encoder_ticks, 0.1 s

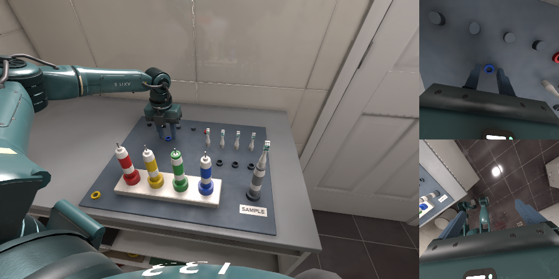R joints -19 137 37 102 -45 89 -145, 395 -271 341, 0 0 -100, 0 -100 0, 110. L joints 93 62 -110 81 -86 73 -142, 491 425 30, 0 0 -100, 34 -94 0, 36. Torso joints 350. Base. Head 29 42. Camera 103 40 484, 65 36 -67, 48 -88 0
1834,3605,2468,3213,1532,3058,399,110,3101,2754,798,2966,1072,2877,430,36,350,0,0,2048,2374,2528

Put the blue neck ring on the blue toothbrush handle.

1834,3605,2468,3213,1532,3058,399,110,3089,2751,797,2961,1070,2865,430,36,350,0,0,2048,2373,2528
